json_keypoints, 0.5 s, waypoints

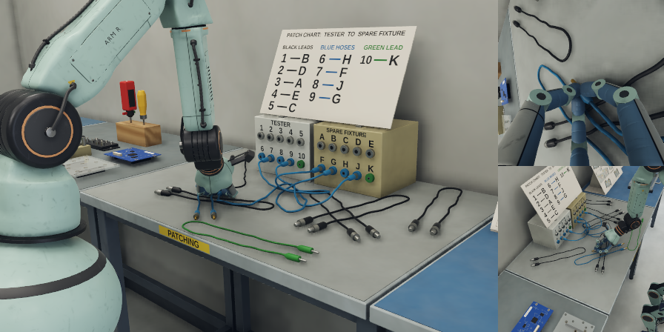R 458 108 17, 59 49 -64, -55 -34 -76, 3, tips 0 -7 146, 8 2 143, -13 3 143. Base. Camera -370 -846 415, 67 69 -26, 71 -70 -4
{"arm": {"points": [386.9, 50.2, 94.2, 464.2, 112.4, 25.6, 451.4, 104.6, 8.0], "thumb": [0.0, -7.0, 146.1], "index": [8.5, 1.9, 142.6], "middle": [-12.7, 2.9, 143.3]}, "base": [0.0, 0.0, 0.000]}

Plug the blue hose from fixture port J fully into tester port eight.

{"arm": {"points": [384.6, 49.1, 130.4, 460.7, 110.6, 60.2, 449.6, 103.7, 45.0], "thumb": [0.0, -12.5, 146.2], "index": [-3.4, -2.2, 135.3], "middle": [1.0, 1.9, 136.5]}, "base": [0.1, 0.0, 0.000]}
